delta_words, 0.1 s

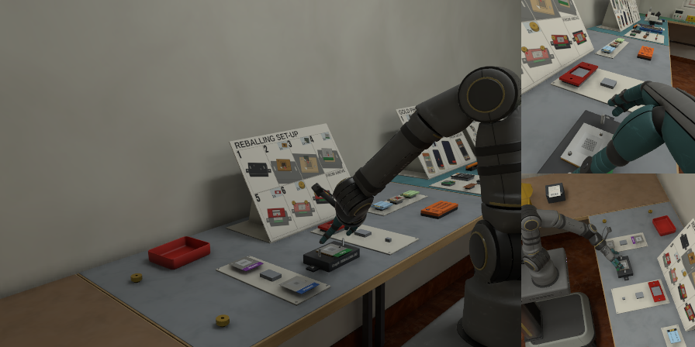R 161 414 1116, -42 79 45, 72 -1 70, 81, tips 13 -11 103, 18 89 104, 3 83 106. Base. Camera 487, -1 23 97, 100 5 0

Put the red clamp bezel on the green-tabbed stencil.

R right 0t500500500i500500500m500507499 B500500500
